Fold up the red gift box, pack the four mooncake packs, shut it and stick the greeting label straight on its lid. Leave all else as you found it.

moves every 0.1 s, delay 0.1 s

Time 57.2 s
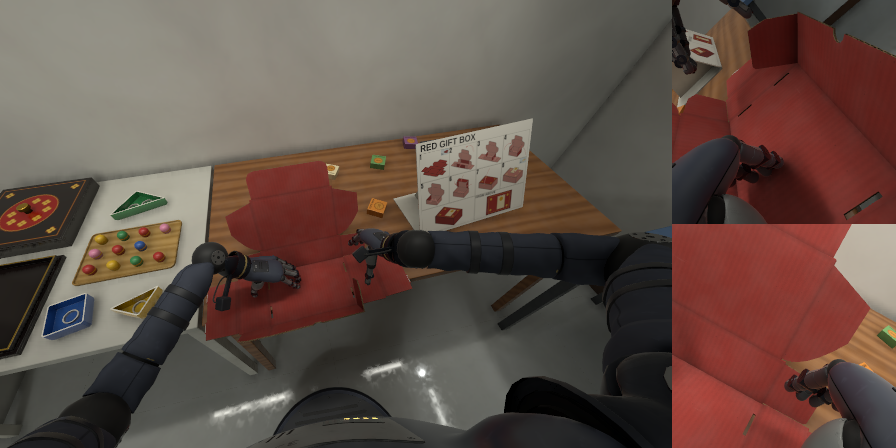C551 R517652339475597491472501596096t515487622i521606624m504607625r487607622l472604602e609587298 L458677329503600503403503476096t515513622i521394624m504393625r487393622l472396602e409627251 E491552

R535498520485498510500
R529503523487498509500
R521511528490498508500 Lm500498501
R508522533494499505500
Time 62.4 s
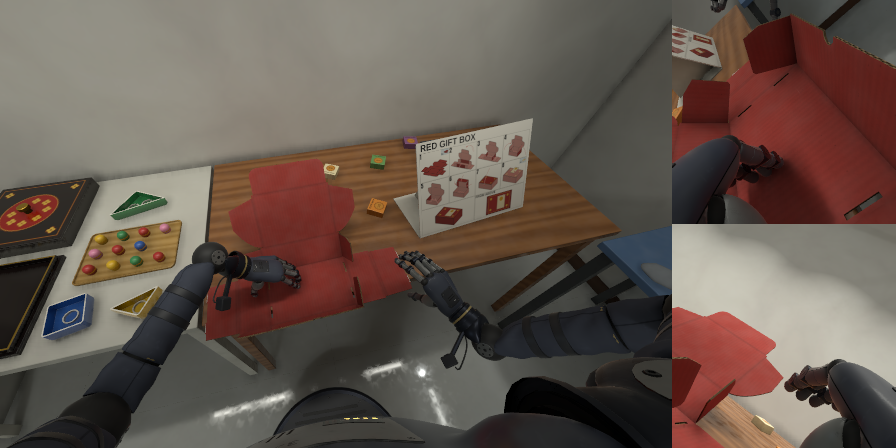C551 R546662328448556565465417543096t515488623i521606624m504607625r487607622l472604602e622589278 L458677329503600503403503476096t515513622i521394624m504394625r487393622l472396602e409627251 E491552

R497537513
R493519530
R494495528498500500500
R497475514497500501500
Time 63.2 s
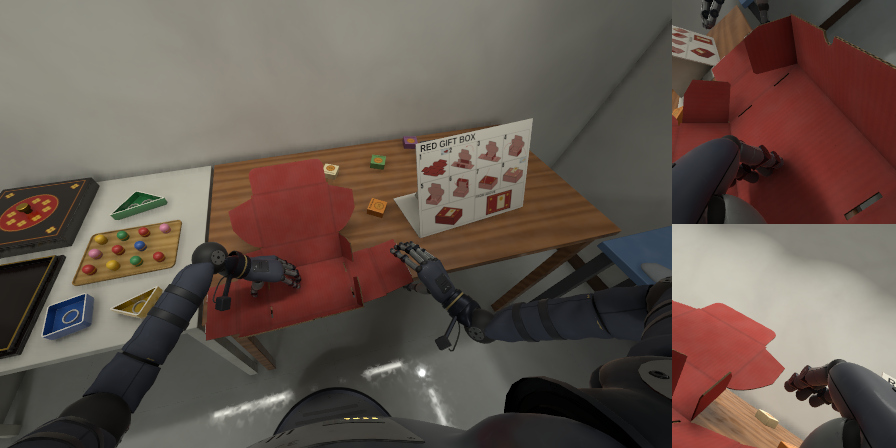C551 R543660337446559560467419549096t516487623i521606624m504607625r487607622l472604602e620589282 L458677329503600503403504476096t515513622i521394624m504394626r487393622l472396602e409627251 E491552

R485467504492499503500
R483468504492499503500
R479472502492499502500t499503501
R473477501492499502500t499504501e500492505
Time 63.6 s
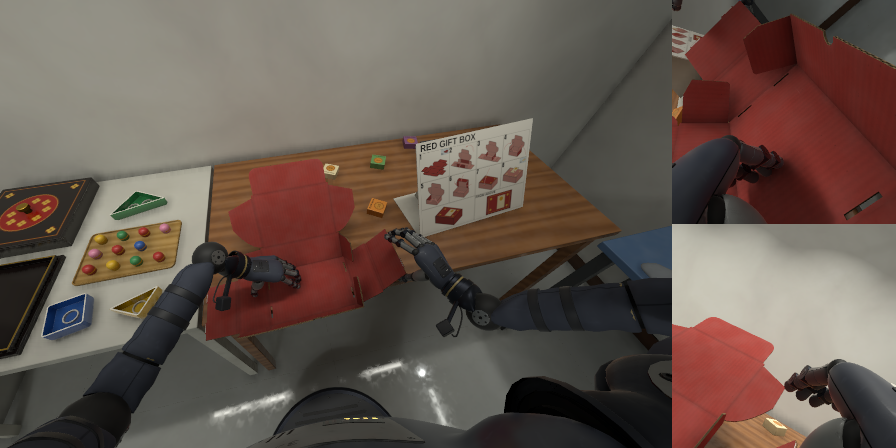C551 R536646337443563552470425558096t516485622i521606624m504607625r487607622l472604602e625580280 L458677329503600503403503476096t515513622i521394624m504394625r487393622l472396602e409627252 E491552

R470480500492499503500
R469482500492499503500t499505501
R468487498493499502500t500503501
R465493497493498501500
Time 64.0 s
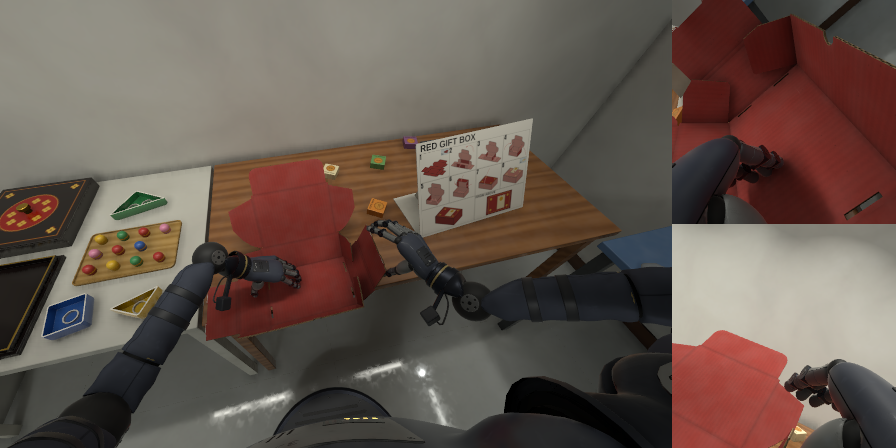C551 R524637335440567544472431566096t514489623i521606624m504607625r487607622l472604602e624579282 L458677329503600503403503476096t515513622i521394624m504394625r487393622l472396602e409627251 E491552

R464497497493498501500e484510520
R465498497494499501500t502501500
R476499499496500500500 Lm501501501
Rt503501500
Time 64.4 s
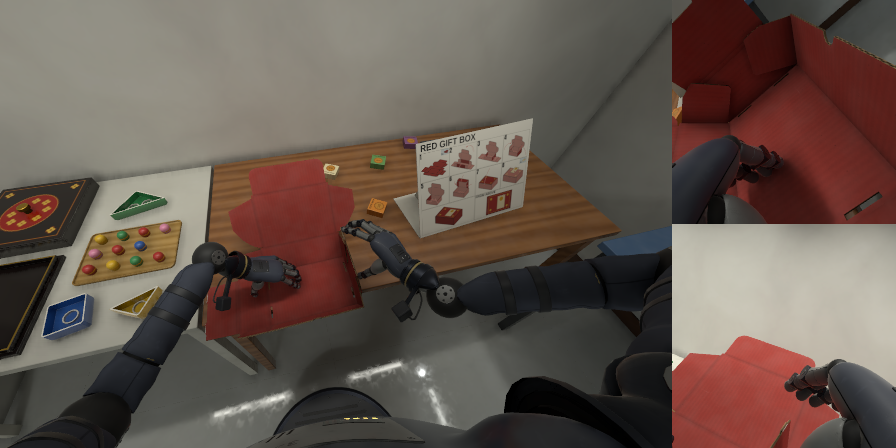C551 R509635333438569536471437572096t513489623i521606624m504607625r487607622l472604602e618583290 L458677329503600503403503476096t515513622i521394624m504394625r487393622l472396602e409627251 E491552

R499501502
hold
Rt503502500
Lm501501502
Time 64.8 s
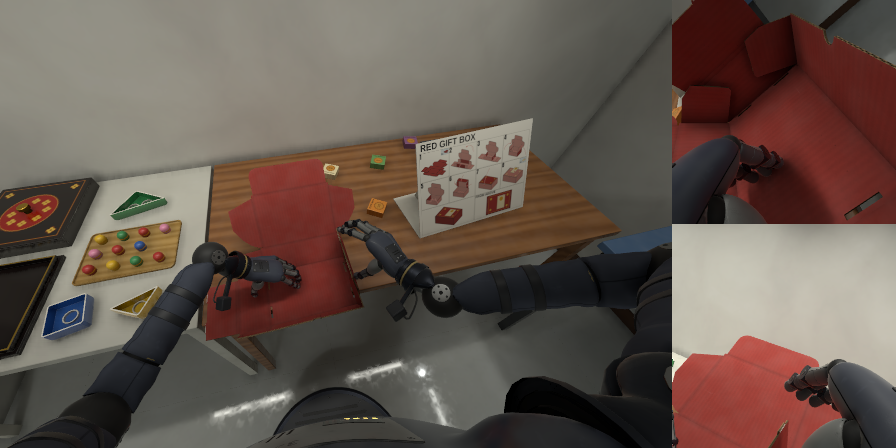C551 R508635333438570536471437572096t515490623i521606624m504607625r487607622l472604602e617583291 L458677329503600503403503476096t515513622i521394624m504394625r487393622l472396602e409627251 E491552

R499502503
R499503504t502502501
R499502505
Rt501502501
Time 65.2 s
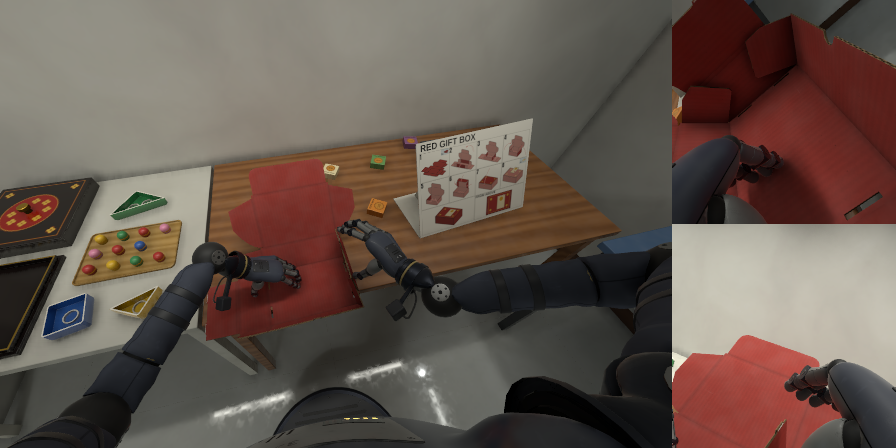C551 R508635333438570536471437572096t516491623i521606624m504607625r487607622l472604602e617584291 L458677329503600503403503476096t515513622i521394624m504394625r487393622l472396602e409627251 E491552

hold
hold
Rt500500499
hold
Rt500501500
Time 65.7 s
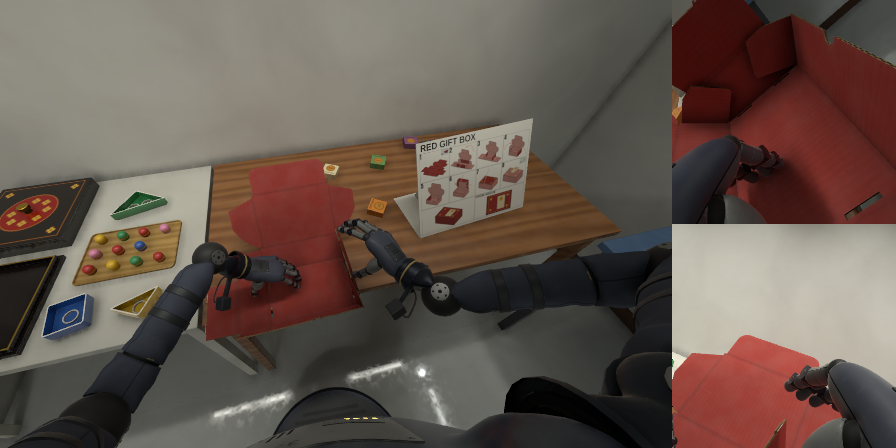C551 R508635334438570536471437572096t516492623i521606624m504607625r487607622l472604602e617584291 L458677329503600503403503476096t515513622i521394624m504394625r487393622l472396602e409627251 E491552

hold
R500502502
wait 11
Lm500501502
hold
Lm500501501
hold
R500501503
R509502503501500500500
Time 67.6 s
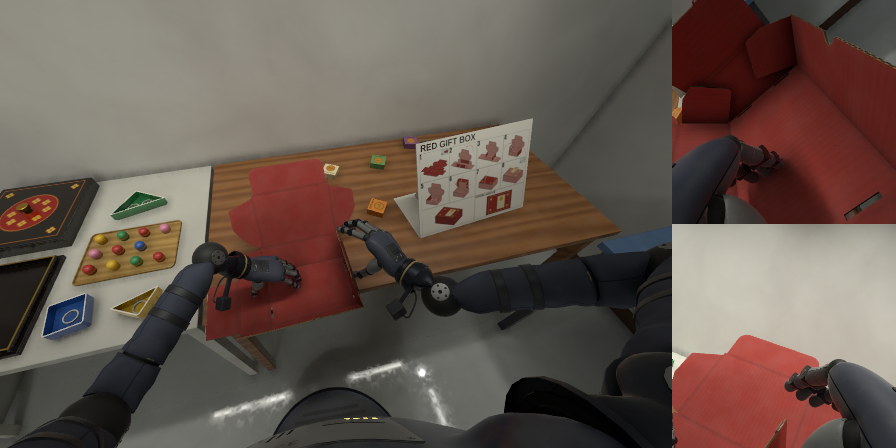C551 R508635333438570536471437572096t516493623i521606624m504607625r487607622l472604602e617584291 L458677329503600503403503476096t515513622i521394624m504394625r487393622l472396602e409627251 E491552

R520503504503500500500
R526504505504501500500
R526505504504501500500t501500500
R525504504504501500500
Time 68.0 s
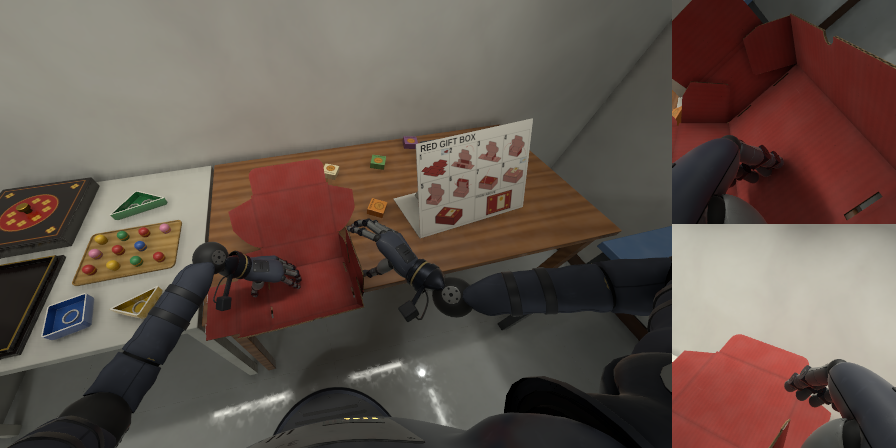C551 R515636334439569539471434570096t516493623i521606624m504607625r487607622l472604602e621582287 L458677329503600503403503476096t515513622i521394624m504394625r487393622l472396602e409627251 E491552

R523504502504501499500e510490489
R520502494t500497500
R515501487t499504502i500494502m500496500r500497500l500498501 L500511498m501501502
R501502490498495496500t499516501i500483501m500488500r500488500l500491504 L499494497
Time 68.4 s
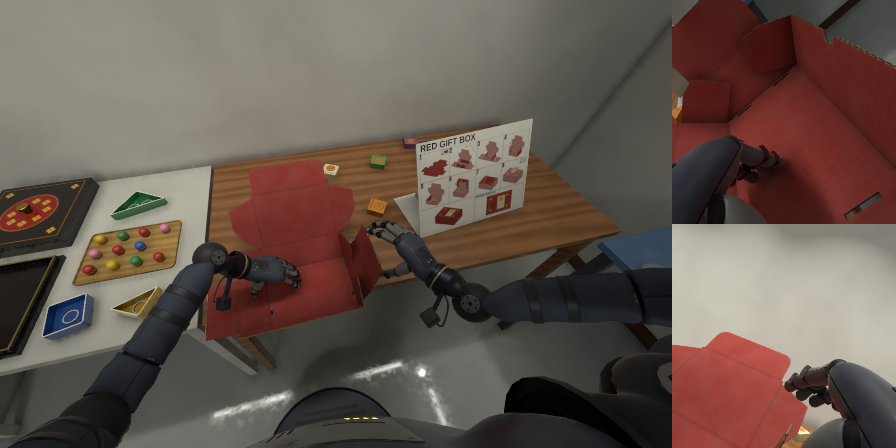C551 R525637333440567544471431566096t516492623i521606624m504607625r487607622l472604602e625578281 L458677329503600502403503476096t515513622i521394624m504394625r487393622l472396602e409627251 E491552

R486502497497488492500t499515501i500484501m500488500r500488500 L497474497
R478501501497485490500i500489500m500488500r500489500 L495465497501494499500t501500501m500501500
R477501501496485489500t500508499i500489500m500488500r500488500l501493503 L493471493502487496500t502503501m500500499
R477500500496485489500t500510499i500488500m500488500r500488500l501486503 L494480489503484495500t503504500
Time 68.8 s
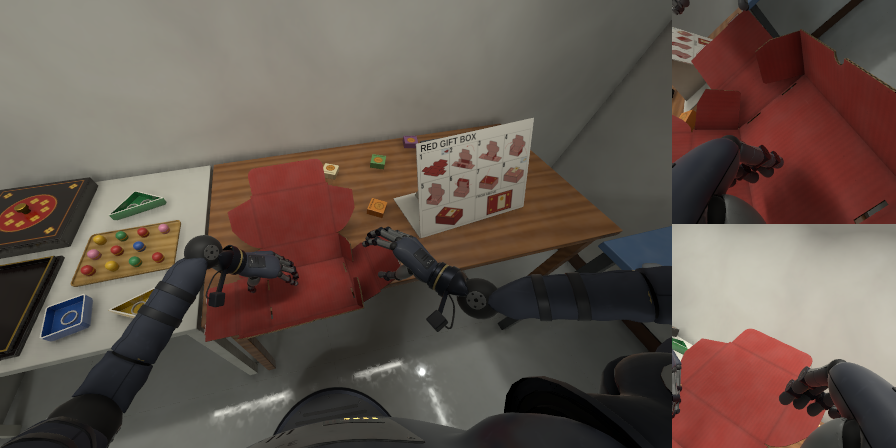C552 R522638329441574533456436563070t515506625i521589625m504594625r488594622l472596606e626576280 L457668327503600502404503473096t512508623i521394624m505394627r487393622l472396602e405626248 E491552

R478500500497485489500t500512500i500488500m500488500r500488500l500486503e488492524 L494483490504483495500m500499499e498505469
R478501500497485490500t500504500i500495500m500489500r500489500l500487501e484487530 L495484490504482494500t501501500
R477502501496485490500t500502500i500496500m500495500r500495500l500495500e480482535 L494485491504482494500
R477502501496485489500t500502500m500495500r500495500l500496500 L494485491504483495500
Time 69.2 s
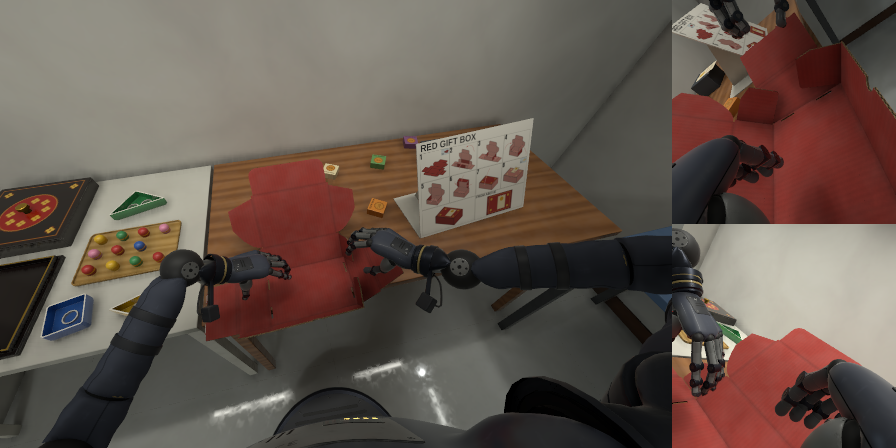C551 R512638329448584516433448554045t515517624i521576625m504579625r488579622l472581609e621572290 L455660323509599509414513450096t515512623i521394624m504394626r487393622l472396602e404628236 E491552

R477501500497485489500t501506499i500496499m500500499r500498500 L494485490504483495500
R480504501498485489500t500501500i500499500m500498500 L494485490504482495500
R483507502498485489500t500505500i500497500m500498500 L495485490504482495500
R487511503499486489500t500499501i500502501m500499501 L496484490504483495500
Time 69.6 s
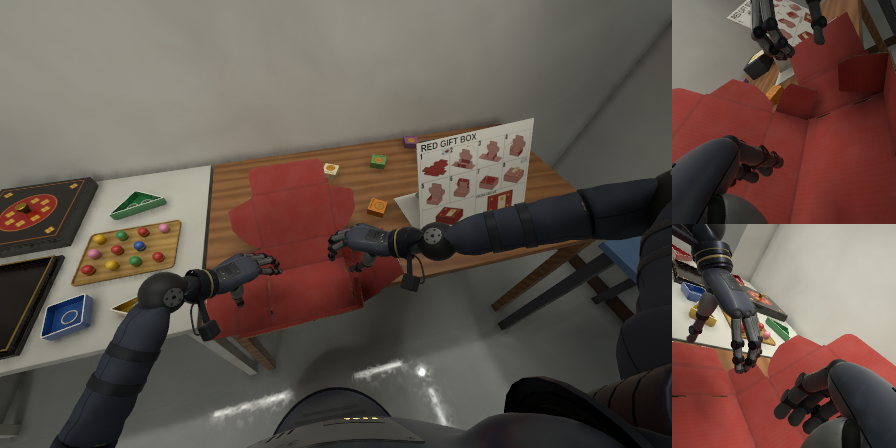C551 R504639328459591503417461541039t515520624i521573625m504575625r488575622l472577609e608562306 L452654320513598517429521433096t515512623i521394624m504394625r487393622l472396602e406629222 E491552

R489515503501485489500t500499500 L496485490504483495500
R491518503502485489500i500502500 L496490489504482496500e529504468
R491518504502485490500 L496495487504482498500e537504466
R491517503501485490500 L496498486505482499500e541501464
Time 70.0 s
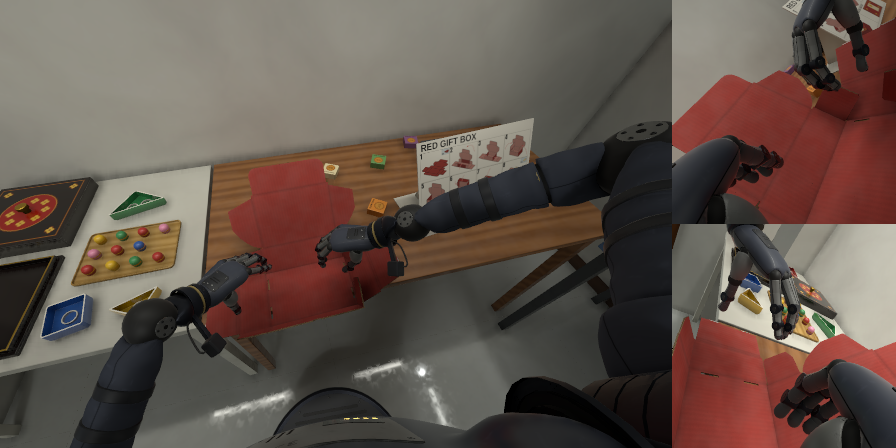C551 R499646330477597495404478518040t515520624i521574626m504575626r488575622l472577609e594556317 L450647315515595528454532417096t515512623i521394624m504394625r487393622l472396602e415630208 E491552

R491517502501485489500 L497500485505482500500
R491518503501485489500 L496501485505482500500e538493466
R491518503501484490500 L496501486505482500500e530489468
R491519503502484490500 L496501486505482500500e529487470
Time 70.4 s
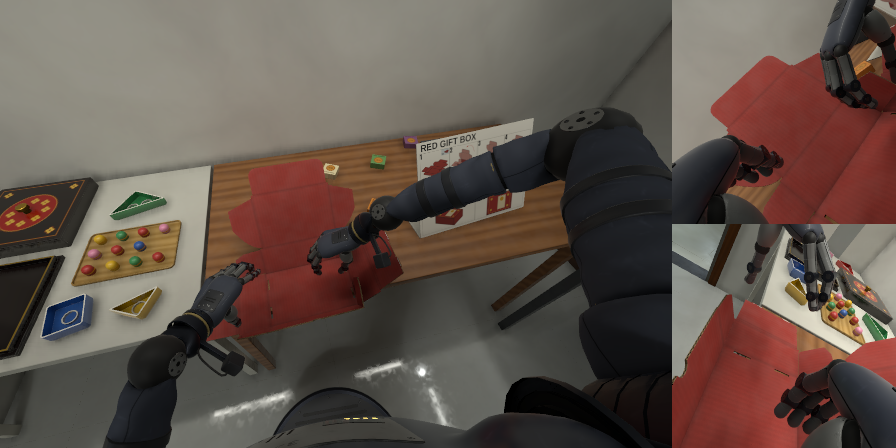C551 R495654331494600493400493495040t515519624i521574625m504575626r488575622l472577609e579556323 L448646310507592538478538410096t515512623i521394624m504394625r487393622l472396602e432629193 E491552

R491521503502486490500 L496500485505482500500e535486472
R494531502501491493500 L497500485505482500500e540484475
R498542500 L497501486505482500500e544482479
R501536500499500500500 L498505488505484499500e546482484
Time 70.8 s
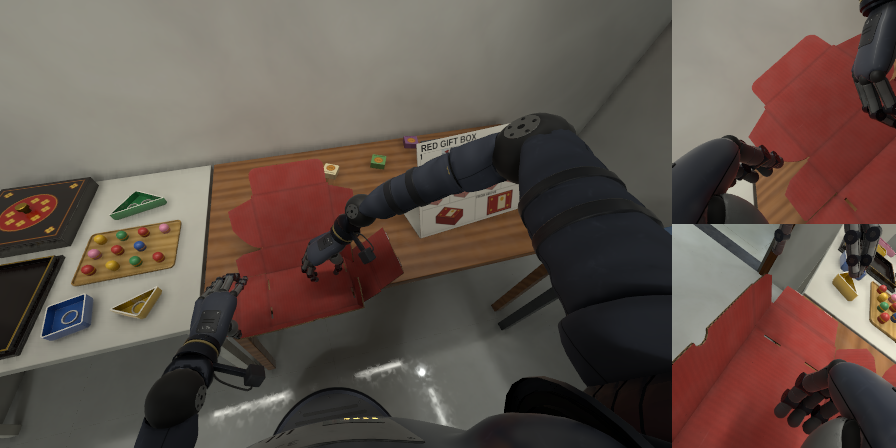C551 R493664332508600495403507475040t515519624i521574625m504575626r488575622l472577609e566561326 L446646304496589545503545411096t515512623i521394624m504394625r487393622l472396602e447623181 E491552

R501523501498500500500 L498512491504486499500e544483491
R500515501497500499500 L498528496502491500500e524493499
R499514500497500499500 L498541504e501505506
R500511500 L496530517501500501500e486516516
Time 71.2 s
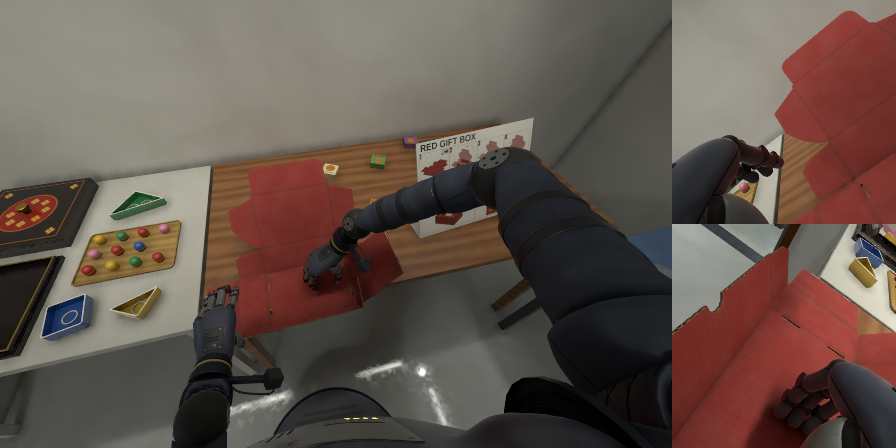C551 R492675332509599492403507475040t515519624i521574625m504574625r488575622l472577609e563572325 L444650300488587549521550416096t515512623i521394624m504394625r487393622l472396602e462617177 E491552

L495508529503500501500e479521523
R503510501m500505502 L498495535504500501500e478522526
Ri500503501m499506503r500503501 L501491535504500501500e481520527
Rm499507503 L510493532503500501500e490517527
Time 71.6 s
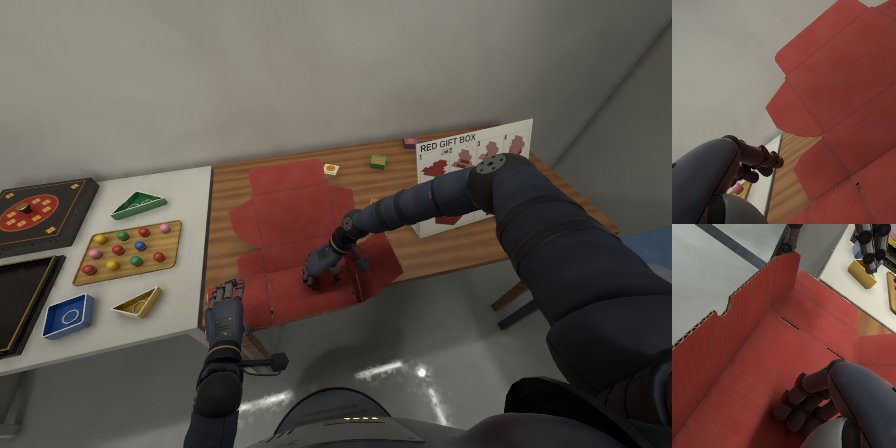C551 R492676333508599491403505475037t515519624i521572625m504570623r488573621l472577609e563574325 L443658310487584552521554418096t514513623i521395624m504394625r487393622l472396602e455625186 E491552

Ri500504501m499508503 L520497529501500500500e496514526
Rm499509504r499504501 L528503524495500498500t502497501e492513528
Rm499509504 L531508518489499497500t503498501e487513531
Ri500504501m499510504r499504501 L530513512485499496500t504499501e486512532
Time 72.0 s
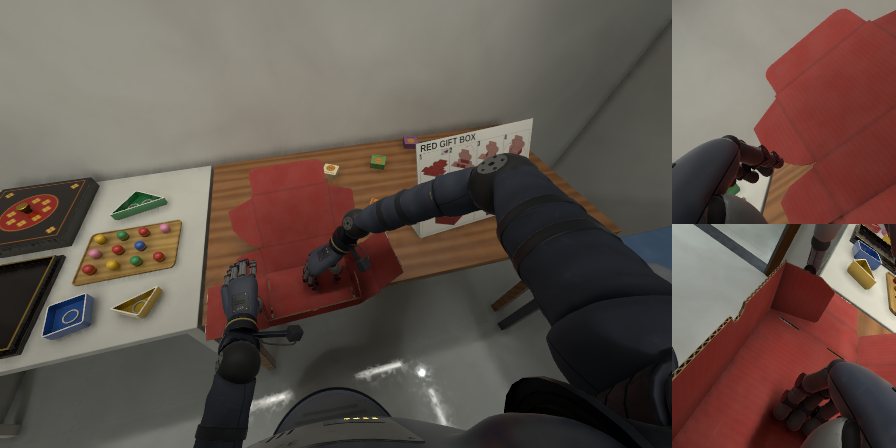C551 R492676333508599491403505475038t515519624i521573625m504571624r488574621l472577609e564574325 L451657322487584552521554418096t513512623i521395624m504394625r487393622l472396602e451632198 E491552

Rm499510504 L528515507483500496500e486511532
Rm499511504 L527517500482501495500t503500500e487508530
Ri500505500m499512504r500504501 L524518495482501495500e489506527
L515513496488500497500t502502500e493503517
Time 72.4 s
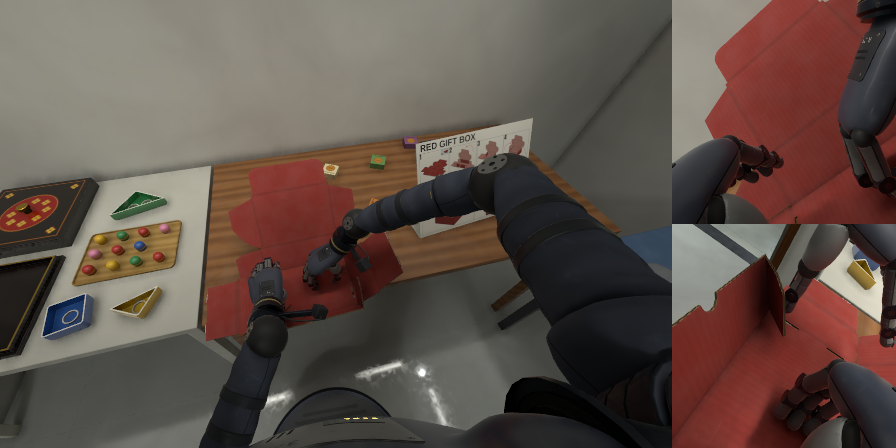C551 R492676333508599491403505475038t515519624i521573625m504571624r487574622l472577609e564574325 L463663324492595531523532408096t515510624i521395624m504394625r487393622l472396602e445636212 E491552

Rm499513504
Rm498513505 Lt501502499
Rm498514505 Lt500502499
hold
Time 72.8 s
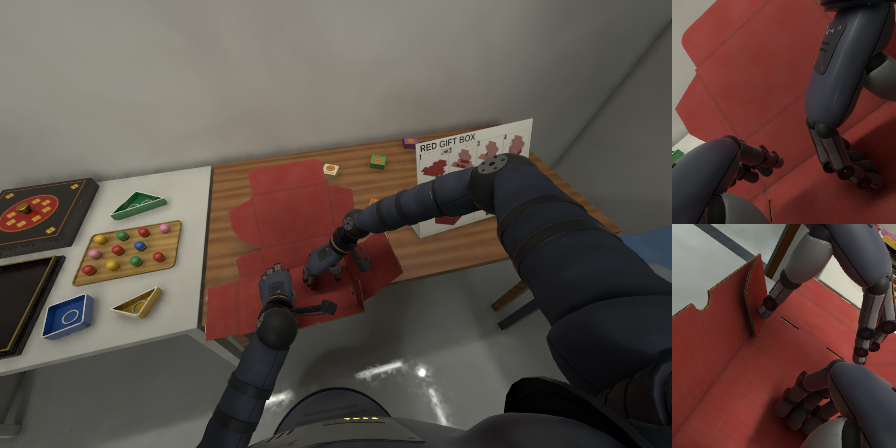C551 R492676333507599491403505475040t515519624i521576625m504572624r488575622l472577609e564574325 L467666322494598521524521405096t517511623i521395624m504394625r487393622l472396602e443637216 E491552

Ri500501501m498515505 Lt501502499
Ri500500501
Rm498516505r500504500
Ri500499500 L499501502t501502500
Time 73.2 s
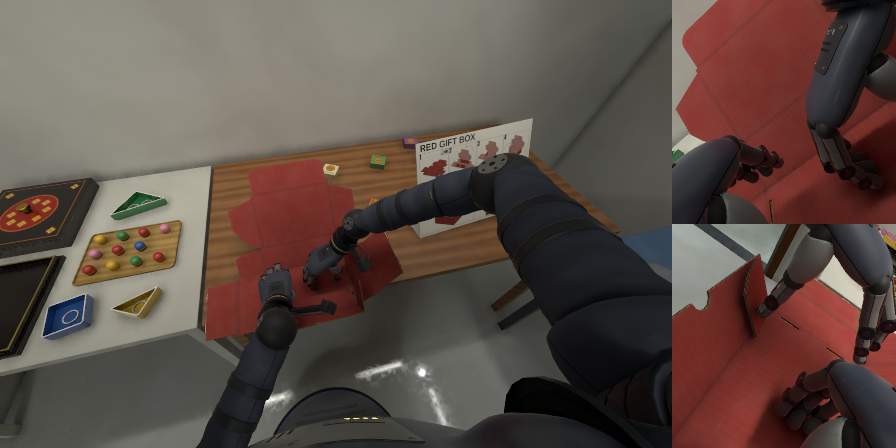C551 R492676333507599491403505475040t515519624i521577626m504572624r487575622l472577609e564574325 L467666322494598521524521405096t517512623i521395624m504394625r487393622l472396602e443637216 E491552

Rm498517505r500502500 L498501502
Ri500499500m498518505
Ri500498500r500499500 Lt497500500
Rm498519505
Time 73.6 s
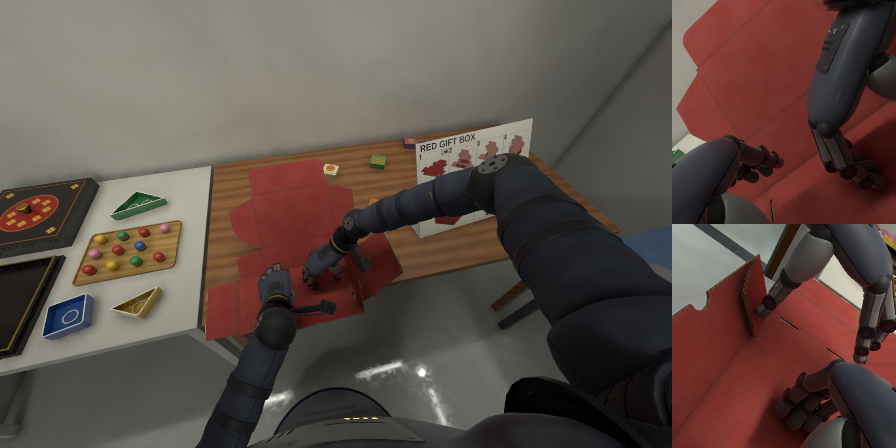C551 R492676333507599491403505475040t515519624i521576626m504572624r487578622l472577609e564574325 L467666322494598521524521405096t518513623i521395624m504394625r487393622l472396602e443637216 E491552

Rr500498500 Lt496500500
Ri500497499m498520505
Rr500498500
Rr500498500 L498493502t499500500e494501505
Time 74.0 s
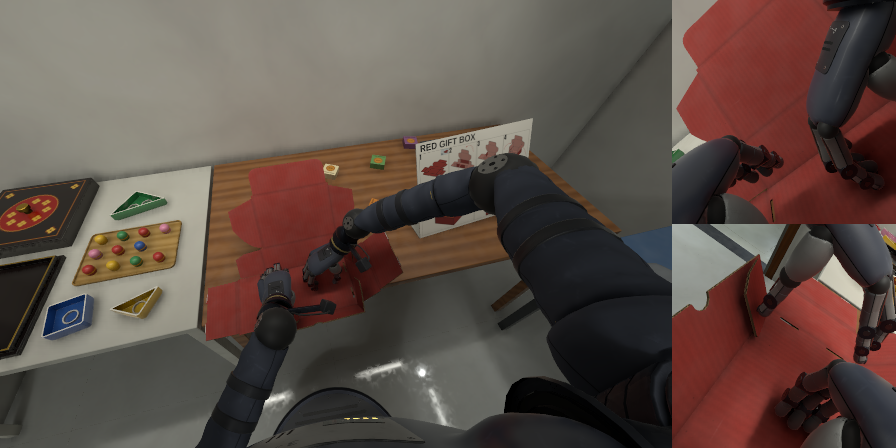C551 R492676333507599491403505475040t515519624i521576626m504572624r487577622l472577609e564574325 L467666322494598521524521405096t515513623i521395624m504394625r487393622l472396602e443637216 E491552

Rm498521505 L496474502e479502515
Ri500501500 L488465502498500497500e463500523
L474477502495501491500t501500500e455496519
L463491503492503486500
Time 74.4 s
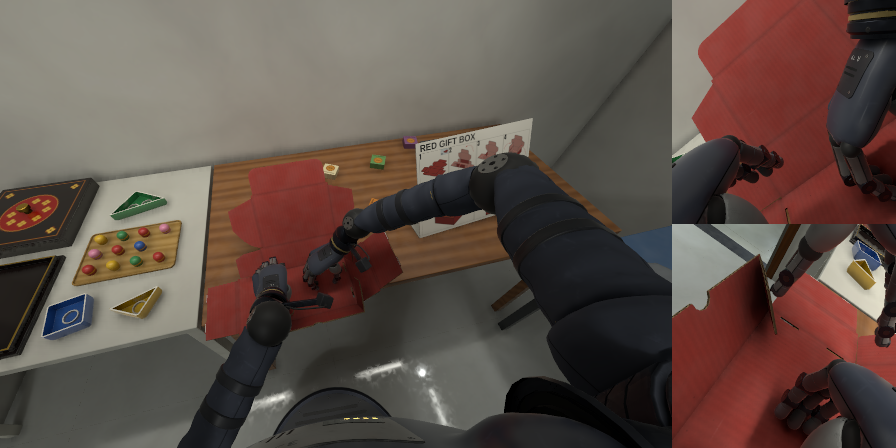C551 R492676333507599491403505475039t515519624i521573625m504572624r487575622l472577609e563574325 L465657322496598520525521405096t514512623i521395624m504394625r487393622l472396602e434637221 E491552

Rm498521505 L458497503491504483500
L457498503492503483500
Rm497522505 L457499504492503483500
L457500504492503483500
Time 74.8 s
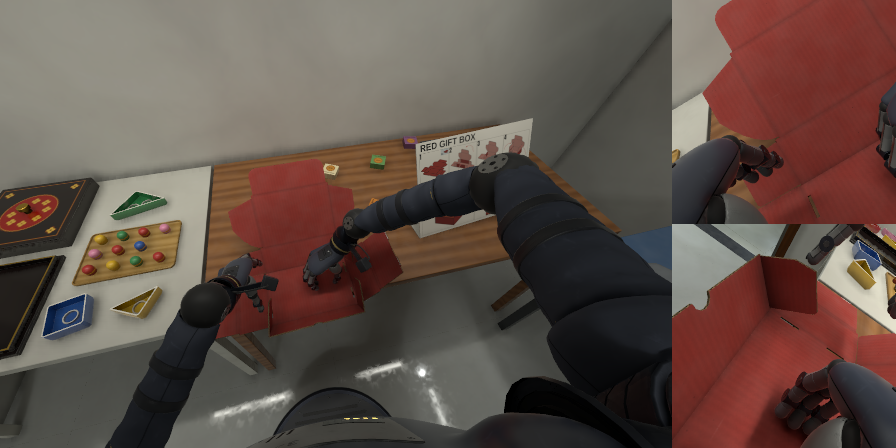C551 R492676333508599491403505475039t515519624i521574625m504572624r488575622l472577609e564574325 L449654322519598508523504403096t515512623i521395624m504394625r487393622l472396602e416633223 E491552

L457500504491503483500
L460502506492503484500
Rm498523504 L465508511494502487500
L472517519495501491500
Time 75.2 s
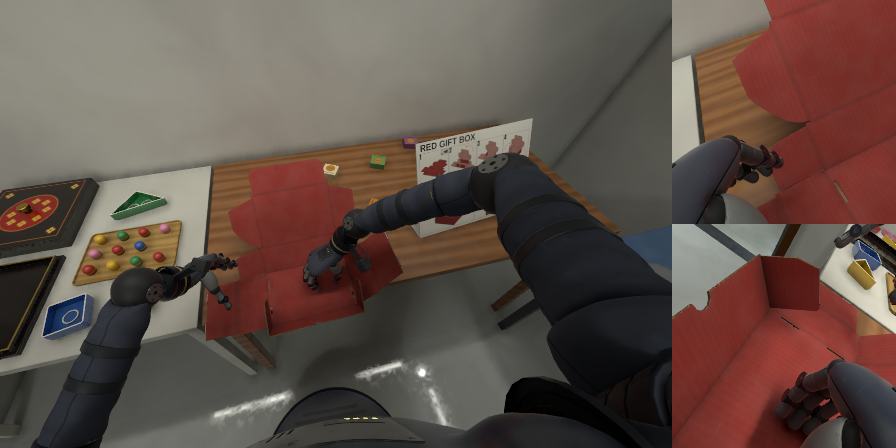C551 R492676333508599491403505475039t515519624i521574625m504572624r488575622l472577609e564574325 L432654323542591496517487402096t515512623i521395624m504394625r487393622l472396602e401627225 E491552

L480527529497501495500
L493531533
L513527529
Rm498523505 L525516516
